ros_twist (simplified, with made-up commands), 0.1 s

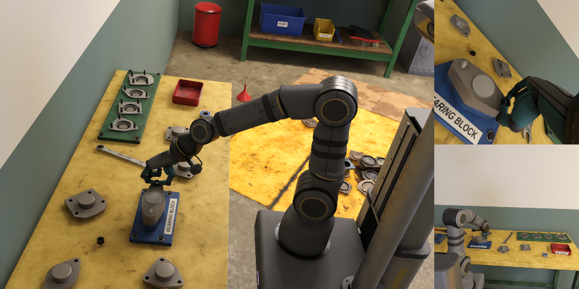R 461 -56 67, 3 -1 -100, 100 -2 3, 4, tips 15 28 89, 15 51 91, 5 38 53. Base. Camera 355 809 836, -4 -81 -58, -99 -3 11

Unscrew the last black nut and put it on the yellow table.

twist: {linear: {x: 0.007, y: 0.002, z: 0.004}, angular: {x: -0.02, y: -0.01, z: 1.40}}
gripper: {position: 0.000}
thumb: {thumb_x: 0.000, thumb_y: 0.000, thumb_z: 0.000}
index: {index_x: 0.000, index_y: 0.000, index_z: 0.000}
middle: {middle_x: 0.000, middle_y: 0.000, middle_z: 0.000}
cmd_vel: {linear: {x: 0.000, y: 0.000}, angular: {z: 0.00}}
